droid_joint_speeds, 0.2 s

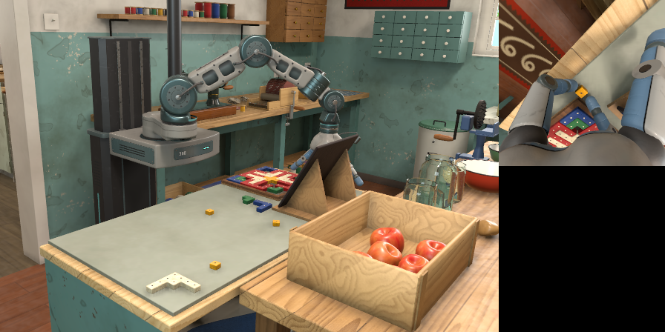R joints 23 -68 51 76 0 53 134, 546 277 31, 0 0 -100, 3 -100 0, 28, tips 0 -23 157, 124 0 138, 0 23 158, -124 0 139. Torso joints 588. Base. Camera 1306 -1052 507, -61 74 -28, 77 64 3

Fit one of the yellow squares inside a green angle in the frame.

[0.00, -0.01, -0.01, 0.01, 0.00, -0.01, 0.01, 0.83, 0.000, 0.011, 0.000, 0.000, 0.000, 0.000, 0.000, -0.016, 0.000, 0.000, 0.000, 0.000, 0.000, 0.000, 0.000, 0.00]
